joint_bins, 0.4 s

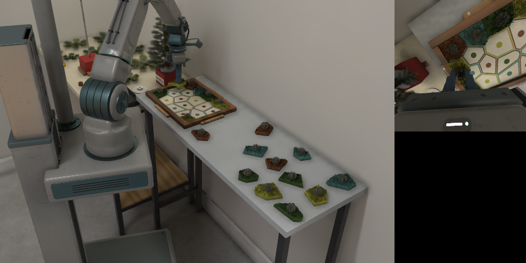R joints -57 42 2 95 -2 43 62, 352 464 837, 0 0 -100, -4 -100 0, 21. Torso joints 480. Camera 96 -1091 1621, 17 81 -55, 98 -21 -1

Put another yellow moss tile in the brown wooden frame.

127 135 128 128 128 120 129 42 128
